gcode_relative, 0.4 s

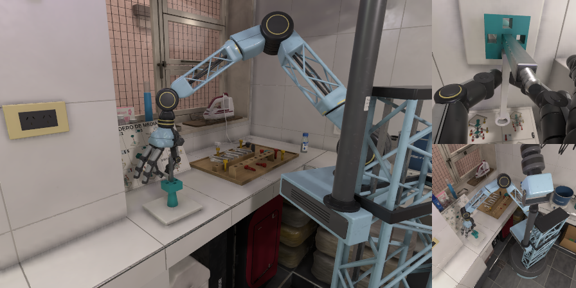R 408 599 137, -3 9 -100, -39 92 9, 4, tips 0 -13 175, 30 96 176, 0 14 177, -30 97 176. Base. Camera -502 727 503, 90 -34 -27, -35 -94 1

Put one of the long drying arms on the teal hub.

G91 G1 X0.0 Y-0.5 Z-7.3 A0.0 B0.0 C0.0 S0.0
